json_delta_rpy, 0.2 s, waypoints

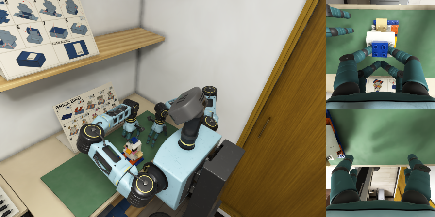R 336 -222 89, 0 0 -100, 1 -100 0, 112, tips 19 -66 131, 19 66 131, -19 66 131, -19 -66 131. L 403 -62 153, -6 -4 -100, -2 100 -4, 24, tips 19 19 130, 19 -22 131, -19 -5 127, -19 5 127. Base. Camera -180 582 1027, 43 -68 -59, -78 -61 14

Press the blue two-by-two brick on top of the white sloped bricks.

{"right": {"position": {"x": 1.0, "y": -0.7, "z": -0.2}, "rotation": {"roll": 0.0, "pitch": 0.1, "yaw": 0.0}, "thumb": {"thumb_x": 0.0, "thumb_y": -0.2, "thumb_z": -0.1}, "index": {"index_x": 0.0, "index_y": 0.3, "index_z": -0.1}, "middle": {"middle_x": 0.0, "middle_y": -0.1, "middle_z": 0.1}, "ring": {"ring_x": 0.0, "ring_y": 0.1, "ring_z": 0.1}}, "left": {"position": {"x": 0.5, "y": 0.2, "z": -11.5}, "rotation": {"roll": 0.3, "pitch": 1.0, "yaw": 0.0}, "grip": 0.09, "thumb": {"thumb_x": 0.1, "thumb_y": -24.7, "thumb_z": -10.8}, "index": {"index_x": 0.0, "index_y": 39.2, "index_z": -21.0}, "middle": {"middle_x": 0.0, "middle_y": 25.8, "middle_z": -18.1}, "ring": {"ring_x": 0.0, "ring_y": -25.6, "ring_z": -17.9}}, "base": {"forward": 0.0, "left": 0.1, "turn_left": 0.0}}
